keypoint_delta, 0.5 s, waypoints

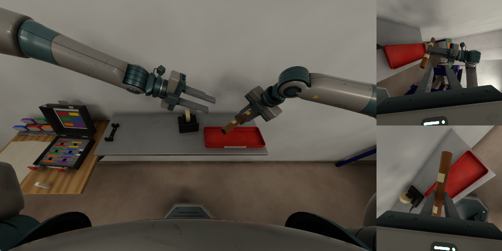R 252 456 399, -22 94 27, 56 35 -75, 27. L 76 320 352, 92 40 1, 40 -92 -1, 38. Base. Head 0 52. Camera 1514, 0 79 62, 100 0 0

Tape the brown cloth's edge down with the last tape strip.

R488564522569530439523500471 L500500500500499499500500499 B500500500
